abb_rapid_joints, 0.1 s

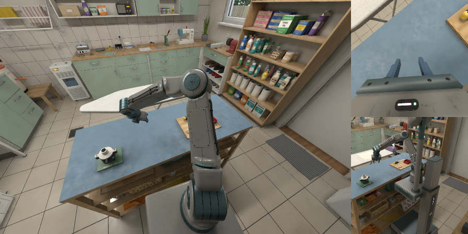R joints 19 45 64 106 -78 65 -72, 591 168 148, 41 -21 -89, -48 -88 -1, 49. Torso joints 553. Base. Head -18 44. Camera 2 126 709, 68 -22 -70, -30 -95 0
MoveAbsJ [18.9,45.5,63.9,106.1,-78.1,64.6,-72.3], vmax, fine, tool0;
g_MoveTo 49.1;
Set_torso [553.5];
Set_base [0.0,0.0,0.0];
Set_head [-17.6,44.1];

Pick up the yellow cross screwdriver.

MoveAbsJ [22.3,45.4,61.0,103.5,-75.7,67.5,-69.7], vmax, fine, tool0;
Set_base [0.1,0.1,0.0];
